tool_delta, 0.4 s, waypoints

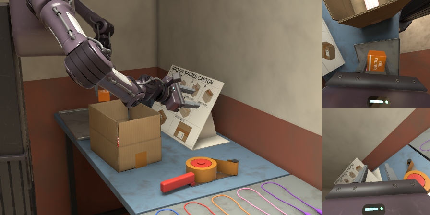R 106 413 1432, 78 33 54, 24 63 -73, 50. L -255 500 1822, 1 100 0, -98 0 -19, 47. Base. Camera 1511, 0 30 96, 100 1 0

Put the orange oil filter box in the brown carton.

R500500500501499499500 L543473468500500586490 B500500500
